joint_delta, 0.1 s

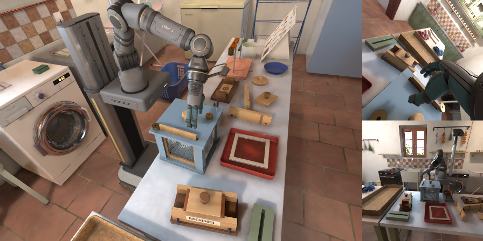R joints 41 31 33 83 -56 70 95, 508 -243 242, 0 0 -100, 3 -100 0, 59, tips 12 4 104, 20 76 105, 5 75 105. Torso joints 571. Base. Camera 692 -670 659, -37 64 -67, 90 42 -10

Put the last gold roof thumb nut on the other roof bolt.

R518455526573500421441499t500500500i500500500m500500500 B500500500
